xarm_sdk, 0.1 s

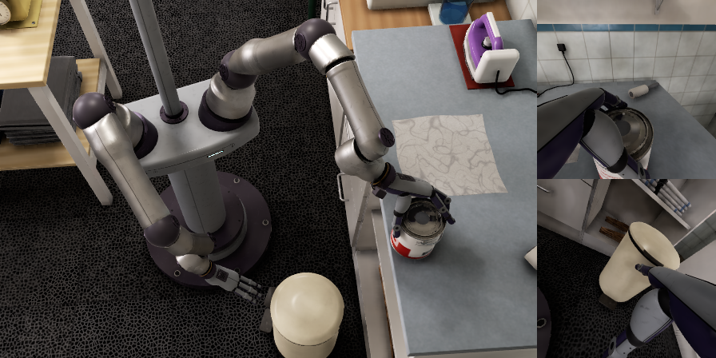R 381 0 310, -3 -3 -100, 61 79 -4, 106, tips 17 -12 136, 34 160 104, 5 170 111, -22 160 106. L 646 465 992, 58 3 -81, -9 -99 -11, 106, tips 17 11 135, 29 -120 135, 6 -115 138, -17 -112 134. Camera 1070 -31 2220, -48 14 -87, 34 94 -3
right.set_servo_cartesian([381.2, 0.3, 309.5, -177.5, -0.1, 142.6])
right.set_gripper_position(850)
right.move_thumb(16.6, -12.4, 135.6)
right.move_index(33.6, 160.1, 104.0)
right.move_middle(5.5, 169.6, 110.7)
right.move_ring(-22.2, 159.9, 105.8)
left.set_servo_cartesian([645.8, 464.7, 992.1, -172.5, -35.1, -9.6])
left.set_gripper_position(850)
left.move_thumb(16.7, 11.3, 135.2)
left.move_index(28.9, -119.8, 135.4)
left.move_middle(5.5, -115.2, 137.7)
left.move_ring(-17.3, -112.2, 133.6)

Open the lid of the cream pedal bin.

right.set_servo_cartesian([396.0, 19.1, 306.2, -177.1, 0.1, 142.4])
right.move_thumb(16.4, -12.1, 135.7)
right.move_index(33.2, 159.9, 104.1)
right.move_ring(-21.9, 160.0, 105.8)
left.set_servo_cartesian([646.1, 463.1, 989.8, -173.1, -35.0, -9.4])
left.set_gripper_position(742)
left.move_thumb(16.6, -18.5, 138.2)
left.move_index(26.9, -95.0, 141.5)
left.move_middle(5.5, -103.5, 138.5)
left.move_ring(-17.4, -105.8, 134.3)
